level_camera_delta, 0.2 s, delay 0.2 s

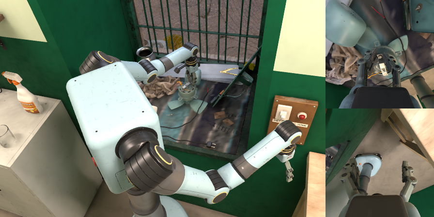R 324 1094 636, 0 100 0, 43 0 -90, 104. L 27 1207 1305, 1 100 1, 43 0 -90, 16. Camera 1342, -9 73 67, 99 12 0

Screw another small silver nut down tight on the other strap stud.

R500500500 L499500502500479500494
